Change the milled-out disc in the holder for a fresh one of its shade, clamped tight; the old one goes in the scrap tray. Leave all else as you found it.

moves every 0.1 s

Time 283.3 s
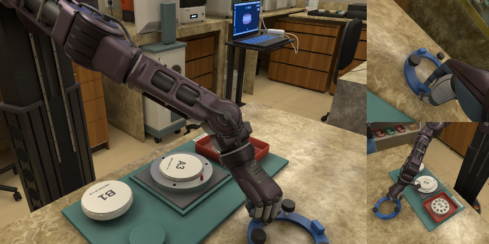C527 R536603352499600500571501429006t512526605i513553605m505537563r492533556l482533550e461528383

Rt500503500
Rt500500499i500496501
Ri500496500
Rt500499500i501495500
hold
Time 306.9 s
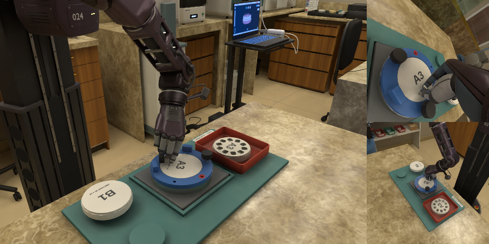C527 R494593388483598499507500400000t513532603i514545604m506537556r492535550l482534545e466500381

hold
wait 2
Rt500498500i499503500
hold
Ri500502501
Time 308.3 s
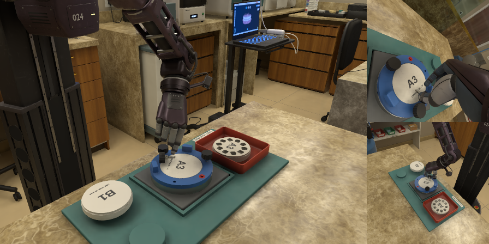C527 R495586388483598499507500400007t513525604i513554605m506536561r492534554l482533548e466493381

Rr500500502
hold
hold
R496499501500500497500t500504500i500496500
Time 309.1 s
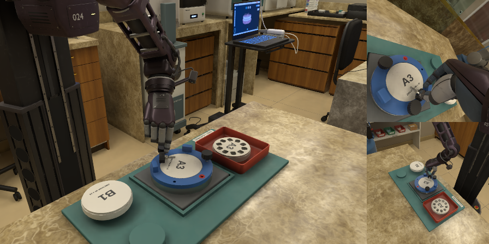C527 R490585387499600500508500400000t513530604i514548605m506536562r492533556l482533550e462492377

R481500500501499484500i500495500
R484504501501500487500t500504500i500495500e483512483
R488509501501500491500t500504500e482520482
R494513501501500495500t500504500e489520489
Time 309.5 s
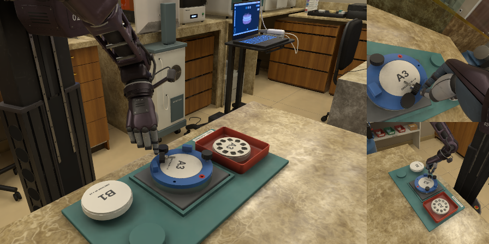C527 R485588387516599502508501400000t513534605i514544606m506536562r492533556l482533550e455496370

R498514501500500498500t500502500i501496499e497517496
R500509501t501507498i502490497m500500499r499500499l500500499
Rt500505498i501493498m500500498r500500498l500500498
Rm500500497r500500497
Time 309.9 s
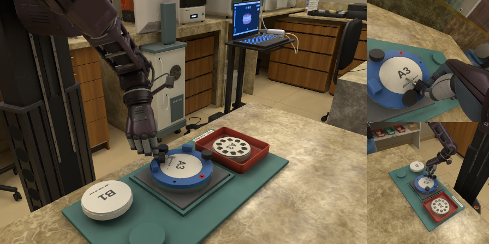C527 R485591387517599502508500400000t512534605i514542605m506536561r492533554l482533549e454501369

R499499501l500500498
Rm500500498r500500498l500501498
Rm500500498r500501498
hold
R501500501t501505498i501496498
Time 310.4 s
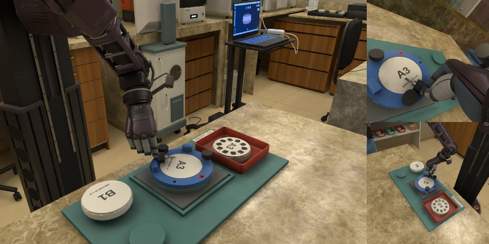C527 R485591387517599502508500400000t512534605i514542605m506536557r492534551l482534546e454501369

R501500500
R502499500500499500500
R503499500t500504499i500499500m500500501r500500501l500500501
R504499501500499499500m500500502
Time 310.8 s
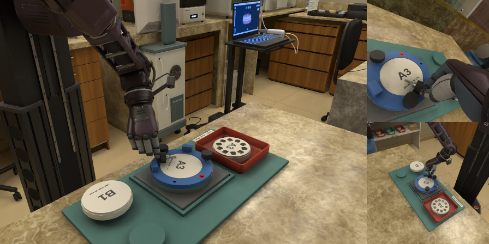C527 R486591386517599502509500400000t512532605i514541605m506536558r492534552l482534547e454500369

R505500502500498499500r500500502l500499502
R505500502t501506498i501497499r499500500l501500500
R506500502500498500500t501511496i502491496m500500499
R506499502500498500500t502516494i503485493m500500498r500500498l500500498
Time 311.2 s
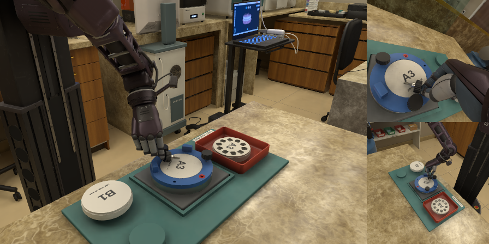C527 R488591387517598503512501401000t512534604i515542605m506536559r491534552l482534547e454501369

R506499501t502516494m500500497r500500498l500500498e498503498
R505499501500498499500r500500498
R504500501m500500497r500500498l500501498
R505499501500498499500i503485493r500501498
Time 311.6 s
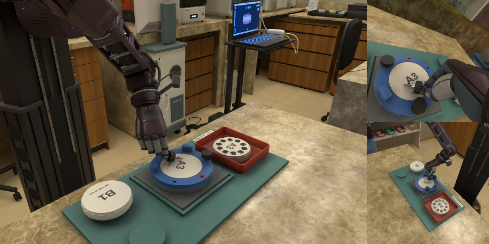C527 R490591387518598503514501401000t511535604i514542605m506536555r492534550l482534545e454501369

R505500502m500500498r500501498l500501498
R504499502500499500500t503511496i502489496m500500498r500501498
R503499502500499500500t502504499i501497499m500501498
R502499501t502503499m500501500r500501500
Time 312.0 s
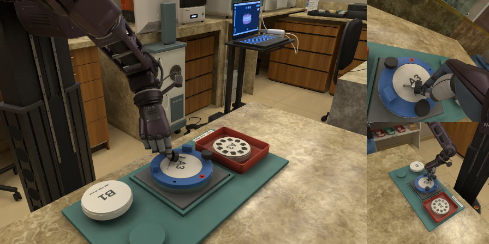C527 R492591387518598504516501401000t511534604i515542605m506537553r492535547l482535543e454501369

R501500501m500500502r500500502l501500501
Rt501502499i500501500m500500504r500499503l501499503e496505498
Rt501504499i500499500m500499505r500499504l501499504
Rt502508497i501496498m500500504l500499503
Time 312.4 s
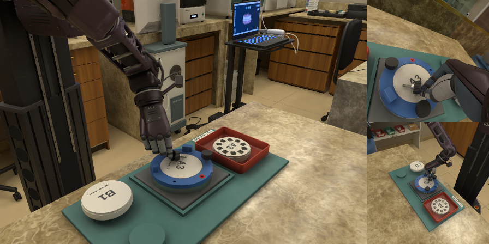C527 R492591387518598504516501401000t511533604i515541605m506536557r492534551l482534546e454502369

Rt502514496i501490496m500500501r500500501l500500501
Rt502517493i502485493m500500498r500501498l500500498
R501499501500499500500t503516494r500500498
R501499501500498499500m500500497r500500498
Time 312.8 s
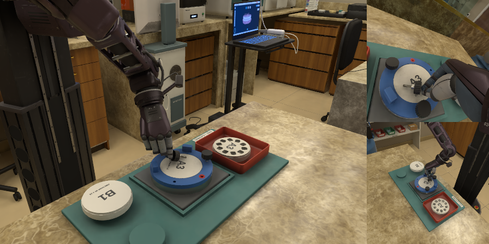C527 R493591387518598504517501401000t509536604i514541605m506537556r492535550l482534545e454502369

R502499500500497498500i503486494r500500498l500501498
R503500500500495498500t503506498i501495498m500500498e494504496
R503500500500494498500t503503499i501498499m500501498
R503500499500494498500t503502499m500501500l500500501e491506494
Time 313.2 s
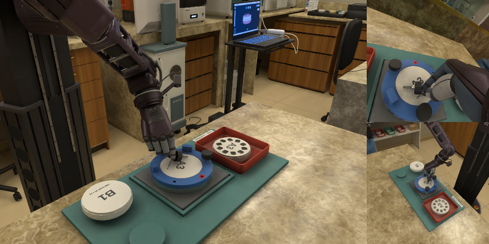C527 R494591387521598505524500403000t510535604i515543605m506537554r492535548l482535544e452503367

R503500500500494498500i501497499m500500502r500500501
R504499500501494498500r500500502e489506493
R504499500501494498500t502508497i501492497l501499501e490505494
R503500499500495498500t503511496i502489495m500500499r500501500l501500500e489505493
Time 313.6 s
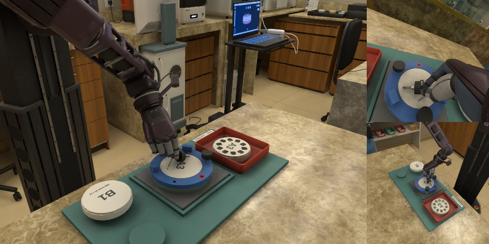C527 R496591386523597508532500405000t510535603i516542605m506537556r492535550l482534545e448505365

Rt503512496i502488495r500501498l500501499
R501499501500499499500t503513496i500488495m500500498l500501498e493505496
Rt503512495i497490495m500501498r499500498e494506497
Rt503508497i497493497l500500499
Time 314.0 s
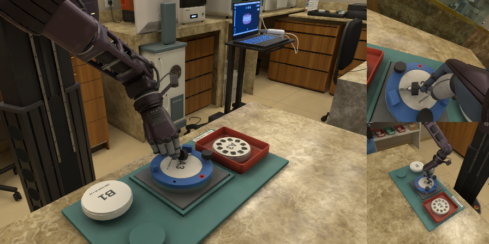C527 R496591386524597509534500406000t507543601i515536603m506538554r492536548l482535543e445507363

Ri501490495r500501499
Ri502491496r500501499
Rt506495503i499505502m500499501r500500501l500500501
Rt505494503m500499504r500498504l501499503
Ri500506502m500499506r500498505l501498505
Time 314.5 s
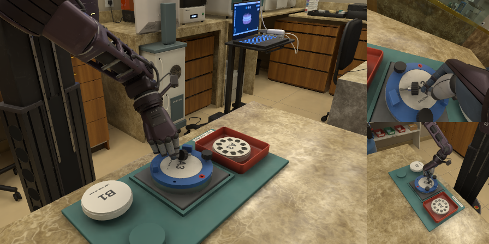C527 R496591386524597509533500406000t506539603i515538604m506537555r492535549l482535544e445508363

Rm500499506r500499505
Rt505497501m500500505r500499504l500499503
Ri500505502l500500502
Rt504497501r500500502
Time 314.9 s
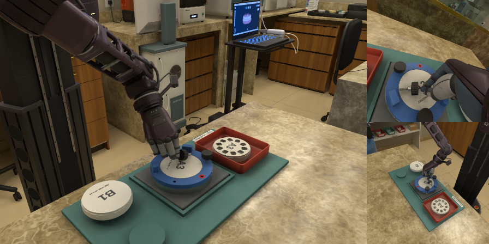C527 R496591386524597509533500406000t507539603i516538604m506537561r492534554l482533549e445508363

Rt504498501i501504501l500500501
Rt504500500i501501500
R499500501500499500500t504501500i502500500m500500499r500500499l500500499
R499499500501498499500t503495501i501504502
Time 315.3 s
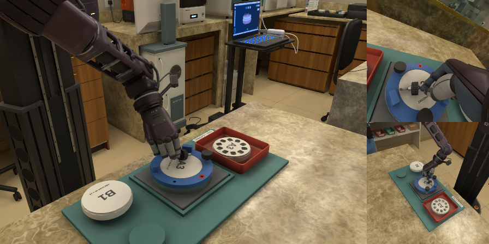C527 R496591386524597509534500406000t508540602i517538604m506537562r492534555l482533549e445508363

R498498499501496498500t502484502i499515504m499500500r500500499l501500500e490502495
R497497498501493497500t502476502i498524503m500500501r500500501e481506491
R497497498502491496500t502479501i498521500l500500501e475506488
R498498499503489496500m500500501l500500501e473508489
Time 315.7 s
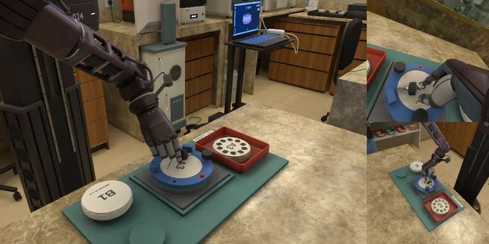C527 R495590385527596513542501409015t510520604i516557608m505537562r492534555l482533549e438509360

R500499499503487495500t501495500i498507498e472508490
R500499499503487495500i498503499e472508491
R500499499503487495500t501500500e473506492
R500499500503487495500e475506494
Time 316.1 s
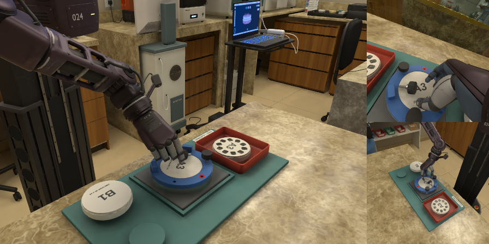C527 R496590385529593523558501419023t511515604i514564606m505537562r492534555l482533550e427512356

R500499499503488495500t502501500i499500499
R501499500503490496500
R501499500502492497500
R500500500501494498500
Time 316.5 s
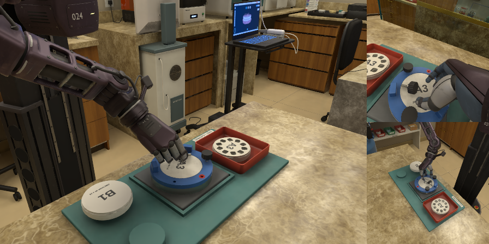C527 R496590384531590531570501429022t513516604i513563605m505537562r492534555l482533550e421513355

R500500500501495498500
hold
hold
hold
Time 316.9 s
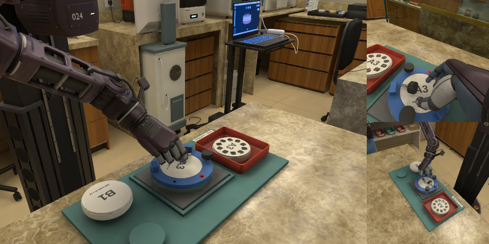C527 R496590384531589533573500432022t513516604i513563605m505537562r492534555l482533550e419513354

R501500503
R502501504
R503502505
R504502506
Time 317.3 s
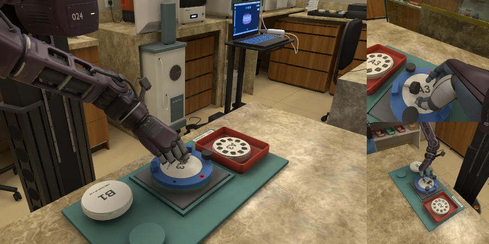C527 R497590385531589533573500432022t513516604i513563605m505537562r492534555l482533550e420513355

R505503507500499500500
R505503507
R505502506
R504501506
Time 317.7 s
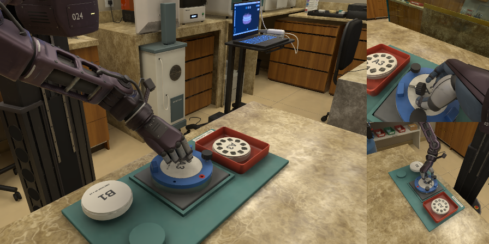C527 R499592388531589533574500432022t513516604i513563605m505537562r492534555l482533550e423515355

R503501505
R502501503
R501500502
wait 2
Rt500504500i500496500
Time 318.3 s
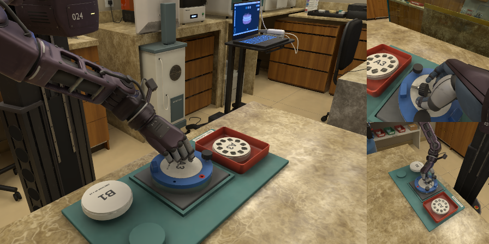C527 R500592388531589533574500432022t513516604i513563605m505537562r492534555l482533550e425516356

hold
Ri500496500
Rt500503500i500496500
Rt500503500i500496500
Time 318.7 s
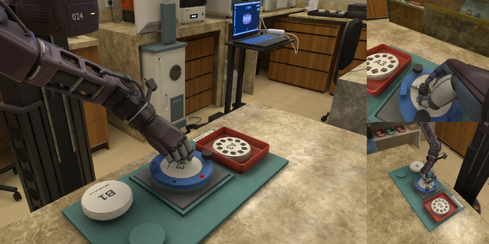C527 R500592388531589533574500432016t513520604i513559605m505537562r492534555l482533550e425516356

Ri500496500
Rt500503500i500496500
Rt500503500i500496500
Rt500501500i500498500
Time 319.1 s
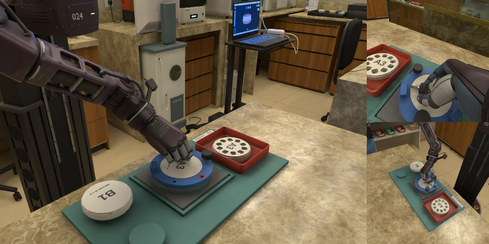C527 R500592388531589533574500432012t513522604i513556606m505537562r492534555l482533550e425515356

Rt500505499i501494498m500500498r500500498l500500499
Rt500508498i501492497m500500497l501500498
Ri501493498r500500497
Rt501510498i501492498m500500497l501500498
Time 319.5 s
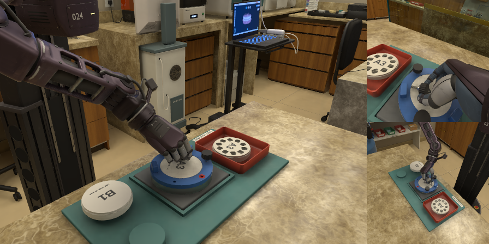C527 R500592388531589533574500432011t513522604i513555605m505537560r492534553l483533548e425516356

Rt501509498r500500498l500500498
Rm500500497r500500498l500500498
hold
Rm500500497r500500498l500500498
hold
Rm500500498r500500498l500501498
hold
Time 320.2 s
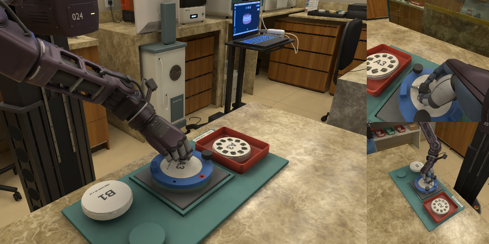C527 R500592388531589533574500432011t513523604i513555605m505537554r492534549l482534544e425516356

Rm500501498r500501498
hold
R500498501
R500496501
R500494501
